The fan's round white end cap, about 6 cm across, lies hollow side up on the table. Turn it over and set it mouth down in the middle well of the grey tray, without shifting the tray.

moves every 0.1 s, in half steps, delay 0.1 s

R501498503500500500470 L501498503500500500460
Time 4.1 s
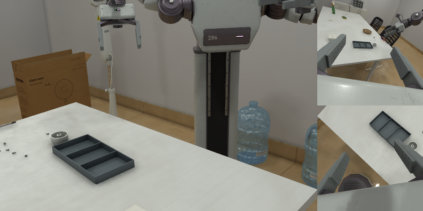C521 R467556525509573433401498484104e437488629 L581528527407507465465498593104e693558577

R492512502 L488508500504500500460
R477534501 L468520496514502499460
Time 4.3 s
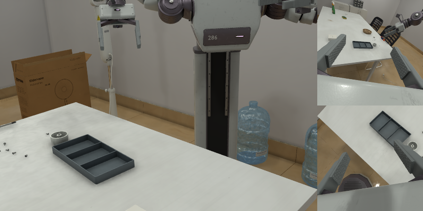C521 R467556525509573433401498484099e437488629 L581528527407507465464497593102e693558577

R458560497 L442538485526504499460
R440576496 L420550478535504499463
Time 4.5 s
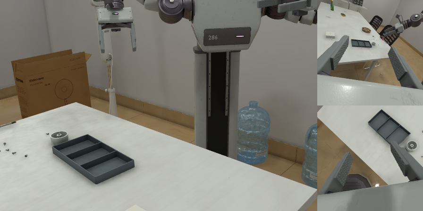C521 R465560525509573433401498484082e435490629 L578531526406509466465491593086e691559574

R427582495501502498500 L412558473539504499500
R420580499 L408562471542504498500
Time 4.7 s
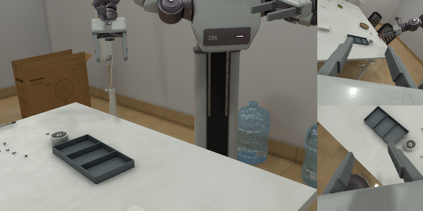C521 R458568524510574433401498484074e431497629 L569537523406514469467480592068e685561565

R418576500 L409562470542506498500
R416572499 L410564468542506498500
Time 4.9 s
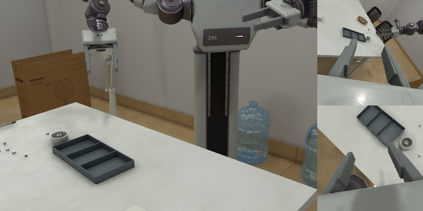C521 R450576524510574433401499484074e429503629 L559543520405518473468466589054e677564556

R416570494502502501500 L409564465540504498500
R415568491 L410564463540504498500
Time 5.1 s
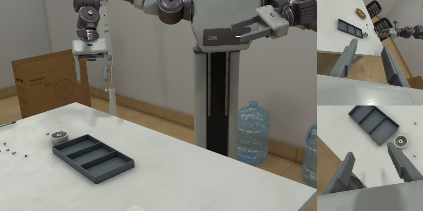C521 R441584523510574433401499484074e428506629 L550549516405522479470454584054e668567549

R415570489 L410564461541504500500
R416568487500502500500 L411562462541504500500
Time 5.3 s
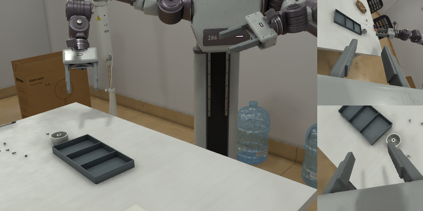C521 R432591522510574434401499485074e426510627 L541556512405526484471442577054e659570543

R422570479 L414560465540504498500
R430574470501502498500 L416558466540504498500
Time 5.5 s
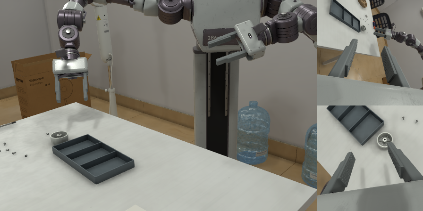C521 R423599520510574434401500485074e425513624 L531562508404528489473432568054e650572540

R451568465 L429548471535502499500
R475554467 L447536477528500500500
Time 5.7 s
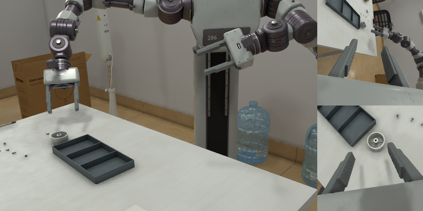C521 R417606517510575434401500485074e423519619 L522568505405530495473423558054e641573536

R494530478 L471518486516500500500
R502508492 L491506495506500501500
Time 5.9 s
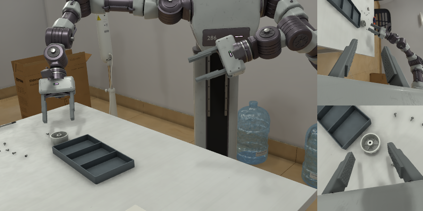C521 R414612513510575434401501486074e422525615 L517572503405530498473419551054e634574535

hold
hold
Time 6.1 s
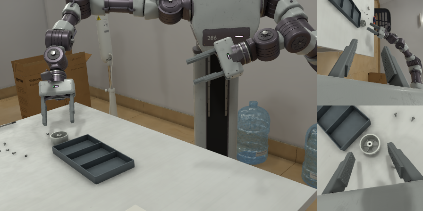C521 R414612512510575434401500486074e421526613 L517572502405530499473418550054e633573534

hold
hold
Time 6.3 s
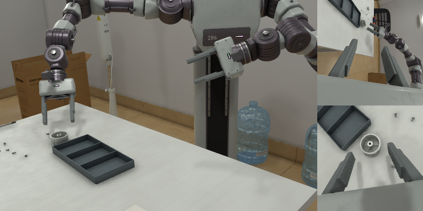C521 R415612513510575434401500486074e421526613 L517572502405530498474418550054e633574534

hold
L504496505
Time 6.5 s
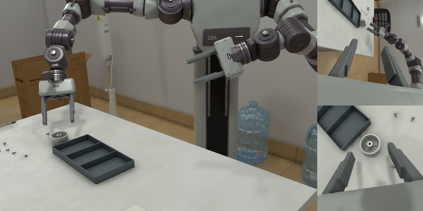C521 R414612512510575434401500486074e421526613 L517572502405530498473418550054e633574534

R503494502
hold
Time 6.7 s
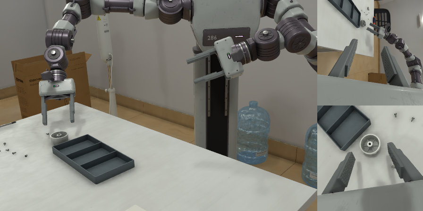C521 R414612512510575434401500486074e421526613 L517572503405530498473418550054e633574534

hold
L502498501
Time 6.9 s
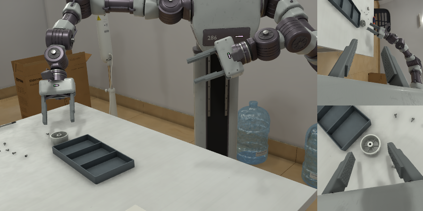C521 R415612512510575434401500486074e421526614 L517572503405530498473418550054e633574534

hold
R502500501502500501496
R504510493
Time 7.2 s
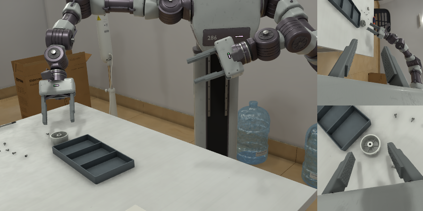C521 R415612512510575434401500486074e421526613 L517572502405530498473418550054e633574534

R505522482
R506534473
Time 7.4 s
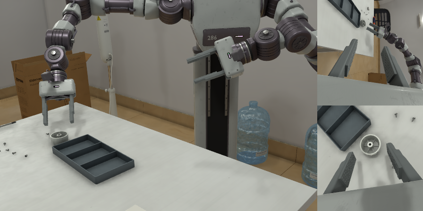C521 R415614511509575435401500486070e421527613 L517572503405530498473418550054e633574534

R505538471
R506534473
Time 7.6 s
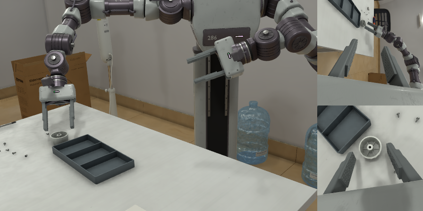C521 R415617508509575435401500486070e421531610 L517572502405530498473418550054e633574534

R507526479
R506516485
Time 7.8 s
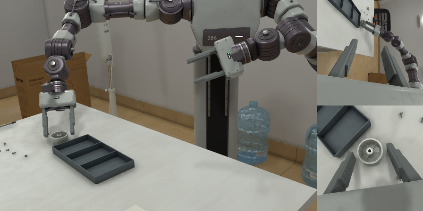C521 R416621505510575435401500486070e421535607 L517572502405530498473418550054e633574534

R502510492
R502504497
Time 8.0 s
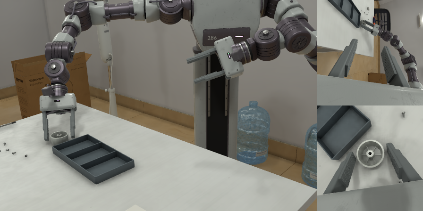C521 R416623504509575435401500486070e421537605 L517572502405530498473418550054e633574534

hold
hold
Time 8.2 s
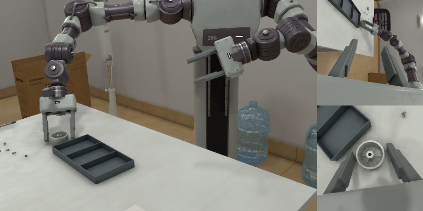C521 R416623503509575435401500486070e421538605 L517572502405530498473418550054e633574534

R502496501500500500476
hold
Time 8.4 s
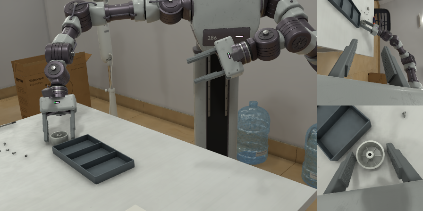C521 R416623503509575435401500486070e421538605 L517572503405530498473418550054e633574534

hold
hold
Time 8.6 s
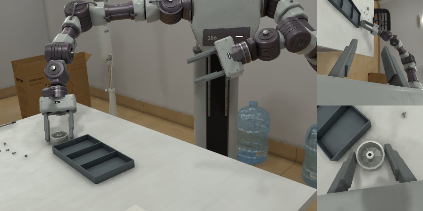C521 R416623503509575435401500486057e421538605 L517572502405530498473418550054e633574534

hold
hold
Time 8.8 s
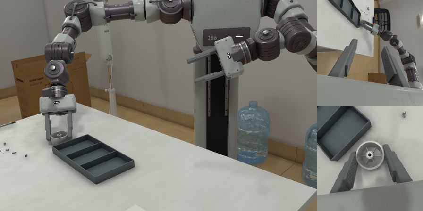C521 R416623503509575435401500486054e421538605 L517572502405530498473418550054e633574534

hold
R501498503499500502490
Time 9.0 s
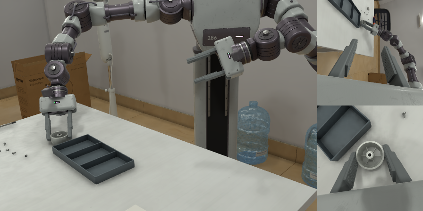C521 R416623503509575435401500486054e421538605 L517572502405530498473418550054e633574534

hold
hold
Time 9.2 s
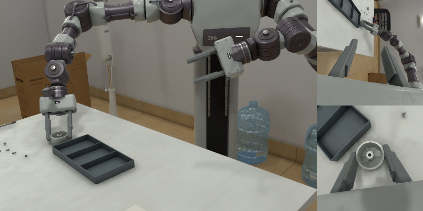C521 R416623503509575435401500486054e421538605 L517572502405530498473418550054e633574534

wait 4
R503498504
hold
hold
R503494504
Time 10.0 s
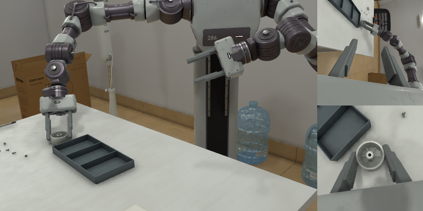C521 R416623503509575435401500486054e421538605 L517572502405530498473418550054e633574534

R508476502499496497500 L493504501506500501500
R516454500499490497500 L482510499512502500500
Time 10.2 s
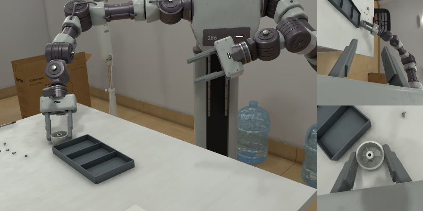C521 R416623504509575435401500486054e421538605 L517572502405530498473418550054e633574534

R533438498497478494500 L471516495519502499500
R553434495496468491500 L464518491522502498500
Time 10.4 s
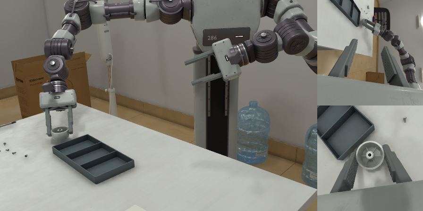C521 R418618503513575435402501481054e421536606 L514573502405530501474415546054e631574534

R570436494495464488500 L462522490523502499500
R585438493497462489500 L462524490523504499500
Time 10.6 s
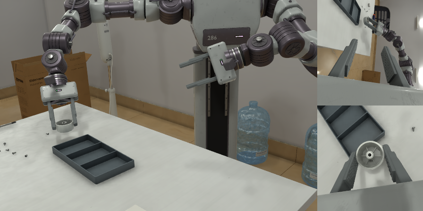C521 R424611503523573436405504470054e421534607 L510575501405530504474412539054e627573533

R598444493495460488500 L462524490523504499500
R606448491495460488500 L462522490523502499500
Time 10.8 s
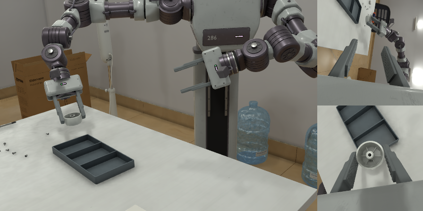C521 R432605502534571439410507457054e421534606 L506578500405530508474409532054e622572532

R611454491495462488500 L462520490523502499500
R615456491494462490500 L461520492523502499500
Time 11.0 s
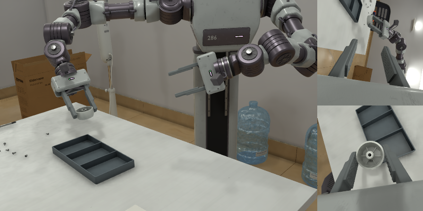C521 R443601501545569443417510446054e421536604 L502581498405529511474406524054e617571531

R620462492494462490500 L460518494523502499500
R617466492497462489500 L461518496523502499500
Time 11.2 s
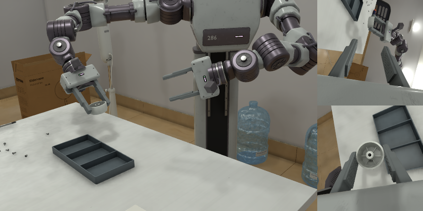C521 R454597500555566448425511435054e422538601 L498583497405528515475405517054e611569530

R614470493497462489500 L461516501523502499500
R606474495497464489500 L461514503523502499500
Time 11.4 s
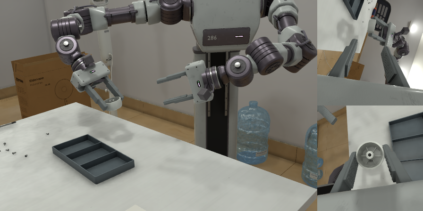C521 R466594499563563455435513426054e423542596 L494585497405527518475404509054e605567530

R582480498496470491500 L466510508519502499500
R555484501497478494500 L475504509
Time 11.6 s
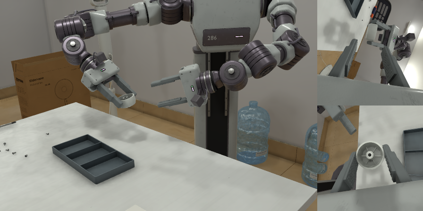C521 R476591498571560463445514418054e424545589 L489587497406525521474403501054e599564530

R529492502 L489502508503500499500
hold
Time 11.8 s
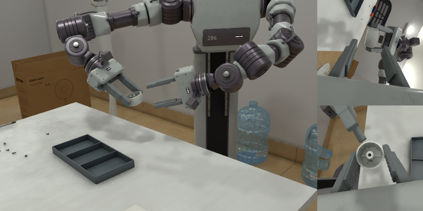C521 R480590498574558467451515414054e426547585 L487587497406525522474403499054e594562530

R503498502500500500500
hold
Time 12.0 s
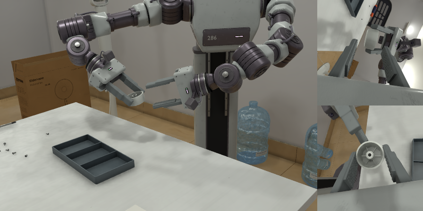C521 R481590498574558467451515414054e426547584 L487587497406525522474403499054e594562530

R501498503
hold
